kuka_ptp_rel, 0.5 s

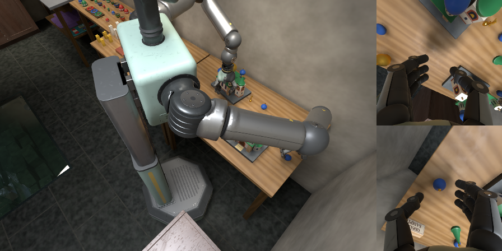R joints 78 32 -112 66 -59 1 -31, 590 -283 873, 0 0 -100, -92 39 0, 65, tips 0 -42 145, 23 40 147, 0 40 147, -23 40 146. L joints 93 35 -119 117 -64 -10 -49, 423 160 972, 0 0 -100, 79 -61 0, 43, tips 0 31 145, 23 -30 147, 0 -30 146, -23 -30 146. Torso joints 892. Base. Camera -33 -574 1865, 16 54 -82, 93 -36 -5

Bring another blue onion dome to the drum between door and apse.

R: PTP_REL {A1 -3.16, A2 -2.15, A3 -0.61, A4 -4.68, A5 2.69, A6 0.47, A7 -1.68}
R: GRIP(42.7)
R: SET_thumb({thumb_x 0.0, thumb_y 13.9, thumb_z 0.0})
R: SET_index({index_x 0.0, index_y -12.8, index_z 0.0})
R: SET_middle({middle_x 0.0, middle_y -12.8, middle_z 0.0})
R: SET_ring({ring_x 0.0, ring_y -13.3, ring_z 0.0})
L: PTP_REL {A1 -0.01, A2 0.00, A3 0.00, A4 -0.06, A5 0.01, A6 0.03, A7 -0.06}
L: GRIP(43.7)
